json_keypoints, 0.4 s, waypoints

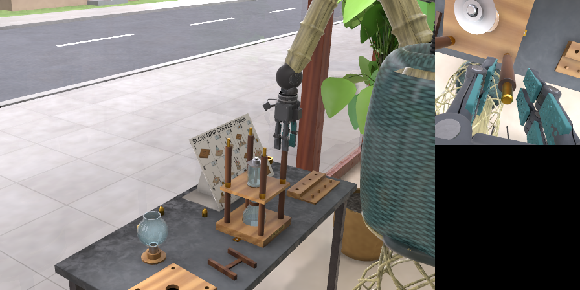R 507 -154 323, 0 0 -100, -7 -100 0, 39. Base. Camera -118 1305 919, 49 -79 -36, -85 -53 1
{"arm": {"points": [507.5, -153.8, 442.7, 509.4, -124.4, 322.6, 505.2, -183.4, 322.7]}, "base": [0.0, 0.0, 0.000]}

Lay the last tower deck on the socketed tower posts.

{"arm": {"points": [510.6, -131.7, 509.0, 513.5, -82.5, 388.8, 506.3, -181.5, 389.2]}, "base": [0.1, 0.0, 0.001]}
